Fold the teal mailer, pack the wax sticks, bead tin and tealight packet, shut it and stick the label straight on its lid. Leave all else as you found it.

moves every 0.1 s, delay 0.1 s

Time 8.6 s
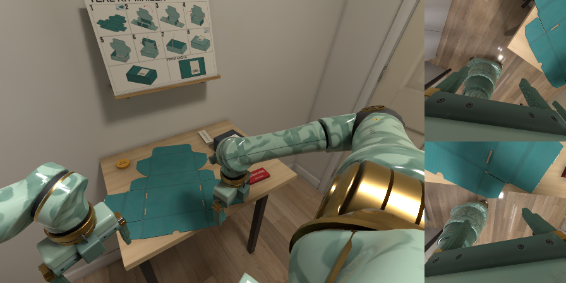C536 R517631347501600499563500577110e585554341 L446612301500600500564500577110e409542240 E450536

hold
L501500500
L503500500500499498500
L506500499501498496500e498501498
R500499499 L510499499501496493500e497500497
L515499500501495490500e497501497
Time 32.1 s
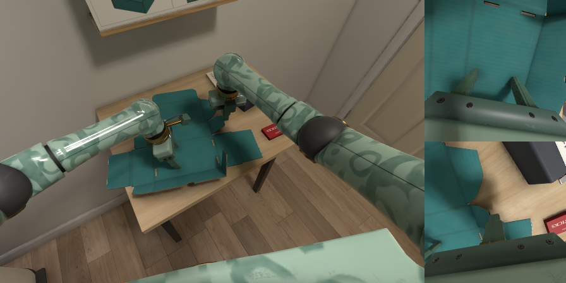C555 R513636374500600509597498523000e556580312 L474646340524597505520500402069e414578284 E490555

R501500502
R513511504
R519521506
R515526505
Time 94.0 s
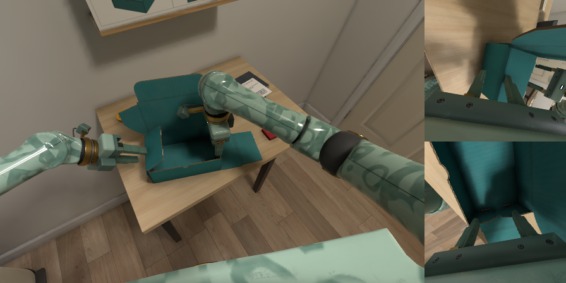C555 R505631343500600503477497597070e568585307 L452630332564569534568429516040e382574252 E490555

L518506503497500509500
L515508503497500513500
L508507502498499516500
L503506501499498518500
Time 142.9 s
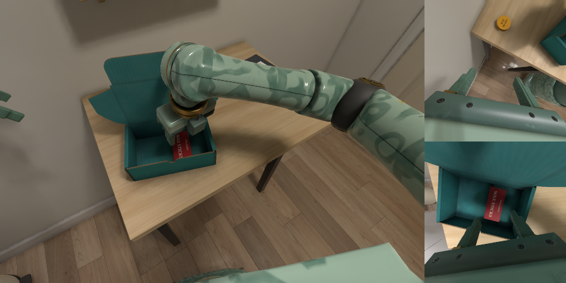C555 R486600329481597517576503565063e567563318 L383588340528591530574500433081e371538251 E490555

R522484500503483503500 L496506537497482502500e519497537
R524486503503484503500 L512509537498482502500e520497535
R525488506503483503500 L524510534498482502500
R525490509503483503500e527506490 L531512528498483501500
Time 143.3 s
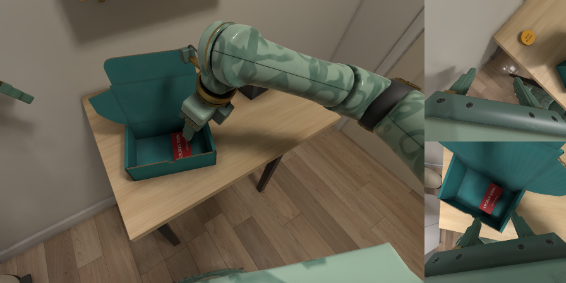C555 R495592329472595516557503582063e579562317 L380591355518593532590498456081e379537265 E490555

R524491513503483503500e524507489 L535513524498483501500
R522493514503483502500e520505490 L536514520498483501500
R520494517504484502500 L538514517498483501500
R519495519504483503500 L538515514497483501500
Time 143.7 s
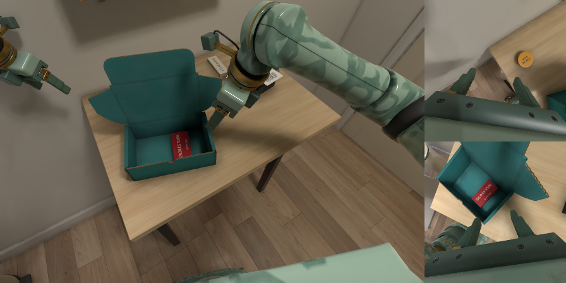C555 R505588334464593511533501594063e590565312 L394597366508595532598498481081e388538276 E490555

R517495521503483503500 L538517511497483501500
R515495524503483503500 L539518510497482500500
R511495525504483503500 L537519508498483500500
R507496526504483503500 L533520506498485501500
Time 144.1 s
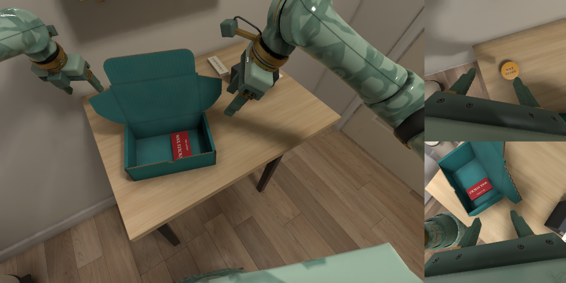C555 R513586344457590505508498600063e595566310 L411605372499596528600499508081e399539286 E490555

R504496526504483502500 L522514503499490501500e520503512
R501496526504484502500 L509505501e508499505
R498496518503489502500
hold
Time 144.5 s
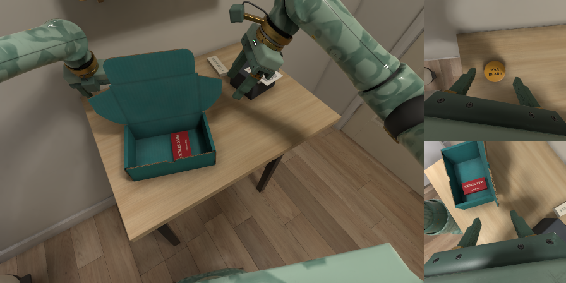C555 R515584355453588498482493598063e590565312 L421611374494596525597500523081e407541291 E490555

hold
R501500499500500500500
hold
hold
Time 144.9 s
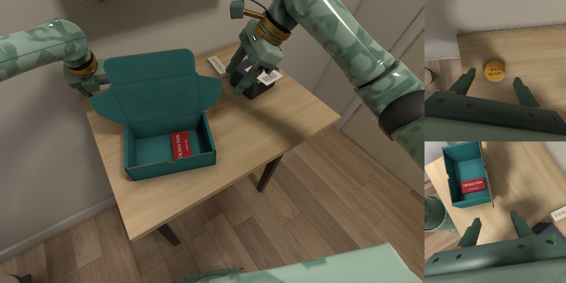C555 R515584357452588497478492597063e588565313 L421611374494596526597500522081e407540291 E490555

hold
hold
R500499499
L499499499
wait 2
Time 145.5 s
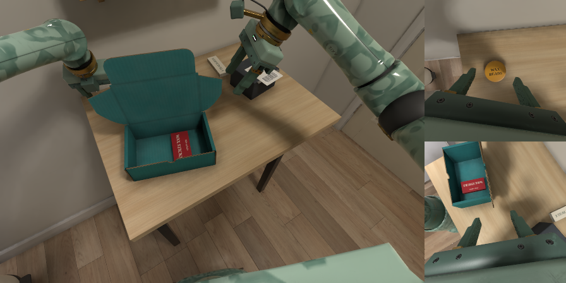C555 R515584357452588497478492597063e588565313 L420611374494596526597500522081e407540291 E490555

hold
L500511501
L500523503
R500499500 L500526504
L500521503500500500500
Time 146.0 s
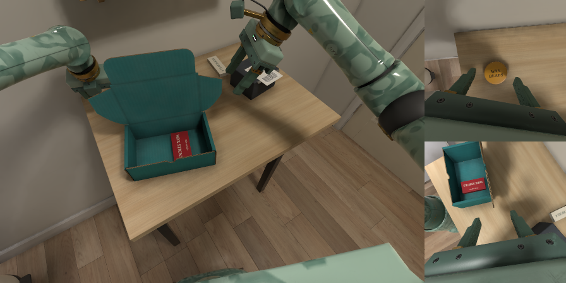C555 R515584357452588497478492597063e588565313 L420616374494597525597500522081e409544292 E490555

L500512501
hold
hold
hold
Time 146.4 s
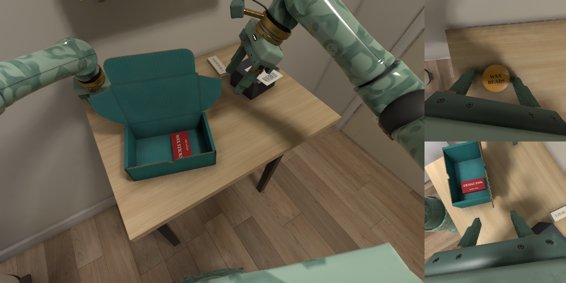C555 R515584357452588497478492597063e588564313 L420622375494597525597500522081e412548293 E490555

L500499499500500500471
hold
hold
hold
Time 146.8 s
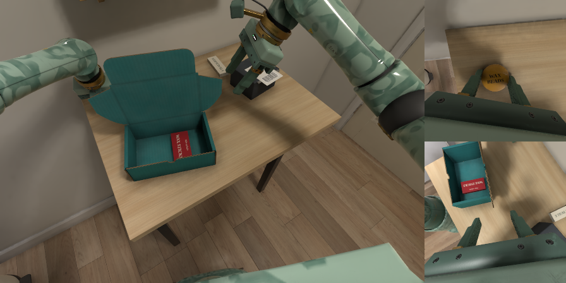C555 R515584357452588497478492597063e588565313 L420622375494597525597500522054e412548292 E490555

L496491497
L489476493500500500497
L481467485
L474467477e461474479
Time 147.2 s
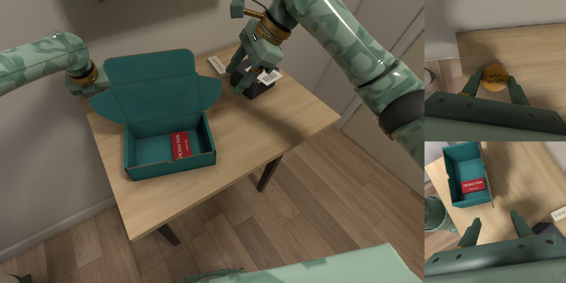C555 R515584357452588497478492597063e588565313 L417615373494597525597500522054e408545291 E490555

L472470470
L475473464
L482475459
L492477455
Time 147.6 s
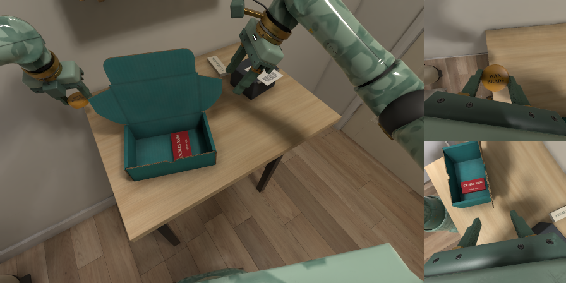C555 R515584357452588497478492597063e589564313 L406603359494596526597500523054e390535279 E490555

L505479455
L518482457
L530485461499501499500
L539487467
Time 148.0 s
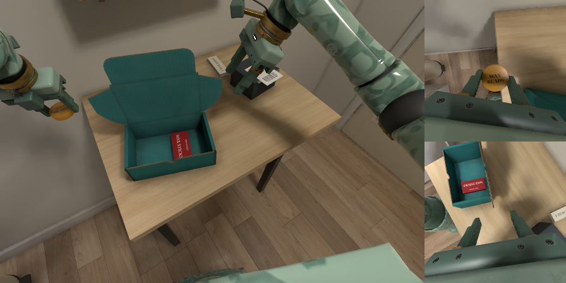C555 R515584357452588497478492597063e589564313 L410594340494596526597500522054e379528265 E490555

L543489473e505484504
L546491478e511486513
L550494483e516489520
L553497487e522489526
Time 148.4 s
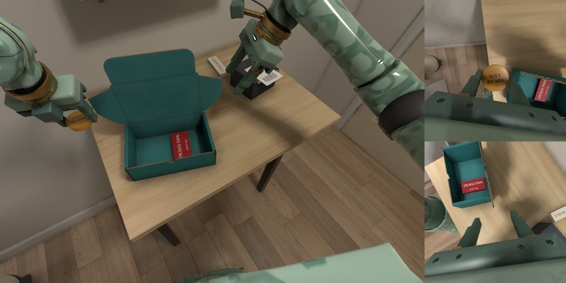C555 R515584357452588497478492597063e588564313 L429590330495597525598500522054e380523265 E490555

L552499491
L552504495
L547514499
L540527503
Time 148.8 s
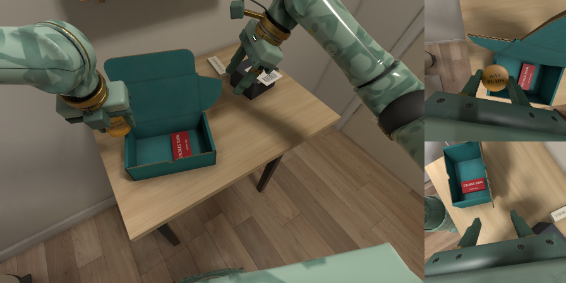C555 R515584358452588497478492597063e588565313 L449591327494597525598500522054e391519278 E490555

L530538505
L519546504
L509545503
L504538502501501500500
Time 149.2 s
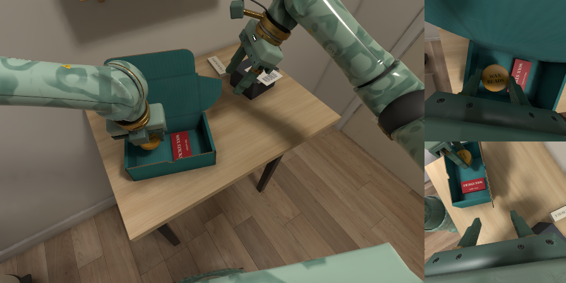C555 R514584357452588497478492597063e588565313 L463609328494597524598500522054e403528289 E490555

L501528501
L499521499
L499513499
hold
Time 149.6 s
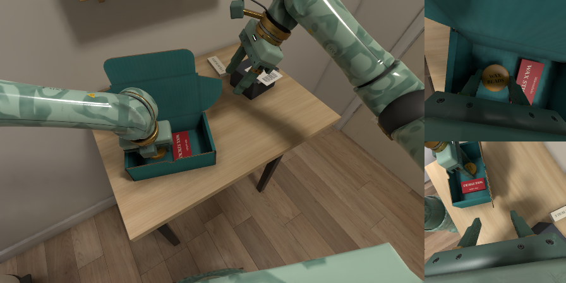C555 R515584357452588497478492597063e588565313 L464621329494597525598500521054e405537290 E490555

L500500500
hold
hold
R500504512500507499503 L500499499500500500514
R500509524500514499500e490505502 L501497499
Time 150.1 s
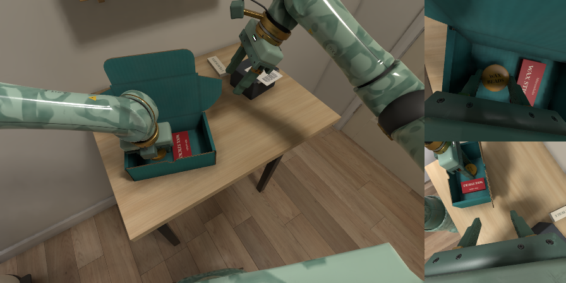C555 R515584358452588497479492597063e588565313 L464621329494597525598500521054e405538290 E490555

R499510529500517499500e487505503 L503485496501504500500
R499510529500517498500 L506471493502509499500
R498508528500517498500 L509467491502513499500
R497508528500517499500 L509470491502516500500
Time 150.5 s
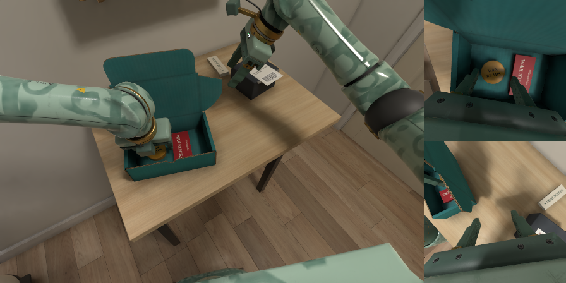C555 R514589371455589508503493600066e583565314 L466613327498596528599499512068e404534289 E490555

R496509530500518499500 L509471491503518500500
R495509530500518498500 L507471489503518500500
R494508529501517498500 L503472487503518499500
R494508528501517499500 L497473486503518499500
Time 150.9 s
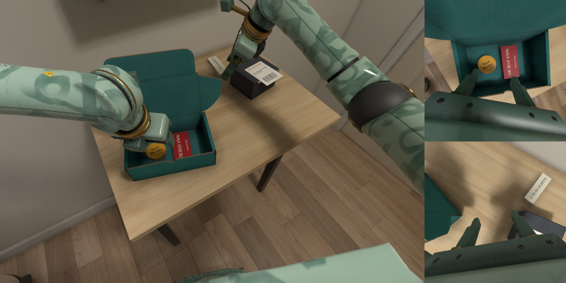C555 R512593383461590518529493596066e575564317 L469600322506595532599499485068e400527286 E490555

R494508528500517499500 L489476486503517500500
R494507529500517498500 L482481487503517500500
R494507529501517498500 L476485490503517499500
R494506527501516499500 L472489492502517500500
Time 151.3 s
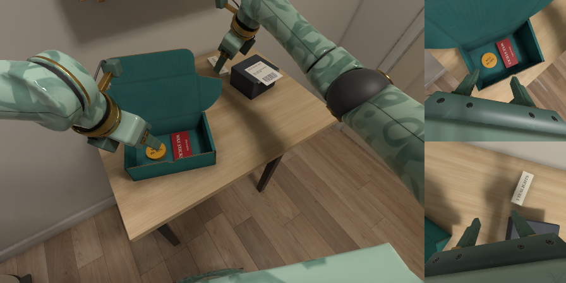C555 R509597396468591527552493585066e564560320 L463590317516593533591500459068e389524277 E490555

R497503516501510499500 L470492495503518500500
R499500505 L469494499503518500500
L469496503503518500500
L470496506503518500500
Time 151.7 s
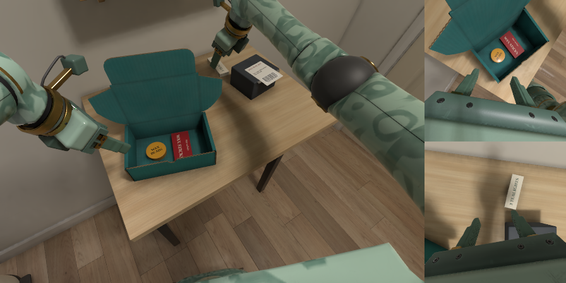C555 R508598402473591531561492579066e556555321 L450587316525591532577501436068e377527261 E490555

L470498509503518500500
L471498513503518500500
L473498516503518500500
L475498518504518500500
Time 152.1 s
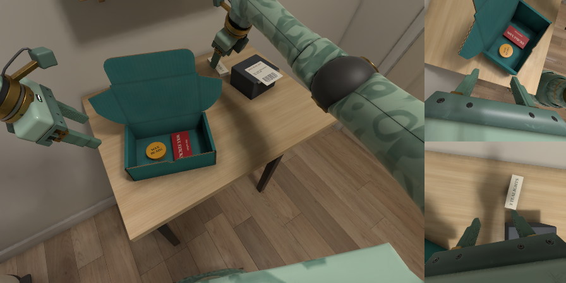C555 R508598402473591531561491579066e556555321 L437586320534590528557504418068e371531251 E490555

L478498520504517500500
L481498522503517500500
L485498525503517500500
L488498526503515500500
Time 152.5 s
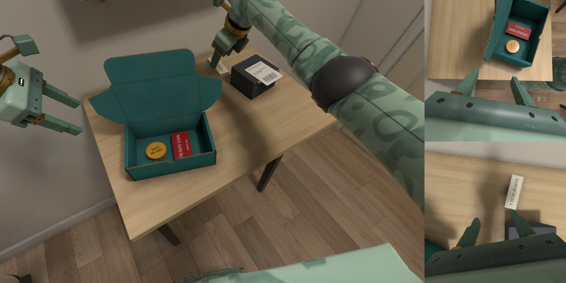C555 R508598402473591531561491578066e556555321 L428585330542588522533507406068e372533252 E490555

L493499516502508501500
L498499505501502501500
hold
hold
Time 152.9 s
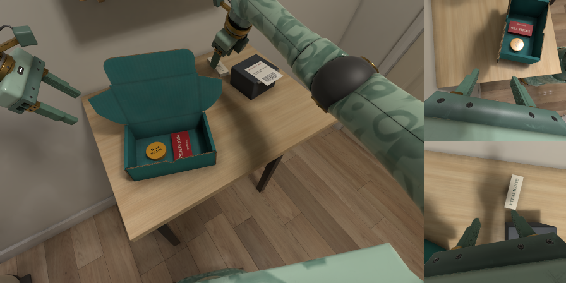C555 R508598402473591531561491578066e556555321 L425585336544588519523509403068e374534258 E490555

hold
R500499500 L500499499
Re501504502 L500498499e499499500
R500498499e504509503 Le498501501
Re505512504 Le498506501
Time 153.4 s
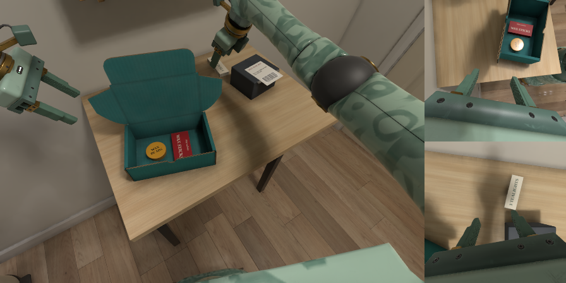C555 R508597402473591531561491579066e556555321 L425584336544588519523510403068e374533257 E490555

R501498500e506512505 Le498508501
Re506514506 L500498499e497510501
Re506516507 Le497512501
Re506516508 Le497512502
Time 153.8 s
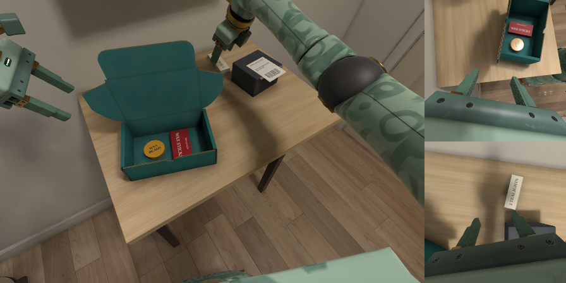C555 R508591399473591531561491579066e559554321 L426578333544588519523510403068e374530255 E490555

Re505516509 Le497512503
Re504516509 Le497513503
Re504516509 Le497514503
Re504515509 Le497514503
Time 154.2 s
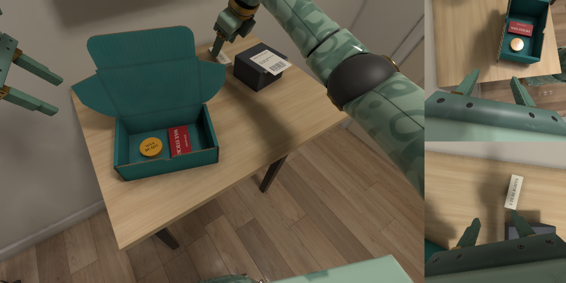C555 R509582395473591531561491578066e562553320 L426569329544588519523510403068e373527252 E490555

Re503515509 L501499500e498514504
Re502514509 Le498513504
Re502512508 Le498512504
R500500499e502510507 L500500499e498510503
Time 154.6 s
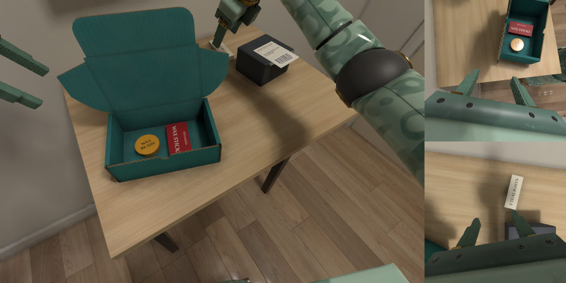C555 R510573390473591531561491578066e565551319 L427560324543588519523510403068e373524249 E490555

Re501508506 Le499508502
Re500506504 Le499506502
R500500500 L501500500
hold
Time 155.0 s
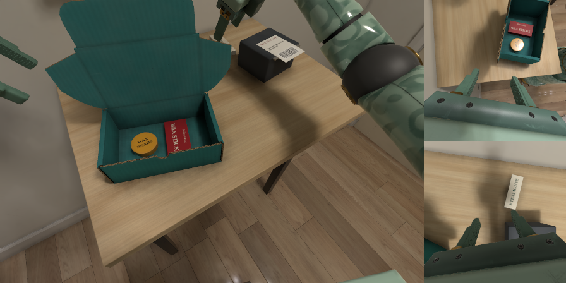C555 R511567388473591531561491578066e566549319 L428554321543588519523510403068e373522247 E490555

hold
hold
hold
L500500499
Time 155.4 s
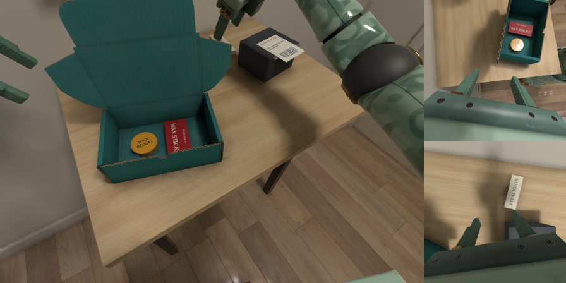C555 R511567388473591531561491578066e566549319 L428554321543588519523510403068e373522247 E490555

R501500499
R503500499 L502500501500501500500 B500500502
R508500499500501500500 L505500503 B500500505
R513499499500502500500 L508500505500502500500 B500500509
